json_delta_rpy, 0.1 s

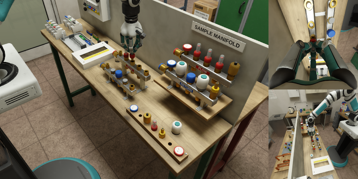R 636 -23 211, 0 0 -100, -48 88 0, 10, tips 0 -12 146, 12 -4 145, 7 11 147, -8 11 146, -13 -4 145. Base. Camera 93 -744 768, 45 59 -68, 78 -62 -2

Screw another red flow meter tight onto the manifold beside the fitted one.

{"arm": {"grip": 0.00}}
